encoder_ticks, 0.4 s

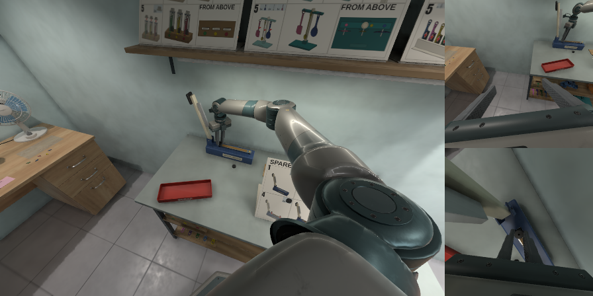R joints 76 45 -91 58 87 -75 -161, 722 -467 98, 2 1 -100, -10 -100 -1, 23. L joints 4 63 18 125 -91 74 -6, 535 385 343, 57 -52 -63, -62 -78 9, 128. Torso joints 802. Base. Head -36 43. Camera 122 -48 732, 59 -43 -68, -59 -81 0
2918,2556,1018,2710,3043,1194,220,23,2099,2759,2251,3469,1014,2886,1978,128,802,0,0,2048,1638,2537

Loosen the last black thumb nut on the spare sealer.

2918,2558,1017,2716,3037,1198,220,37,2099,2759,2251,3469,1014,2886,1978,128,802,0,0,2048,1638,2538
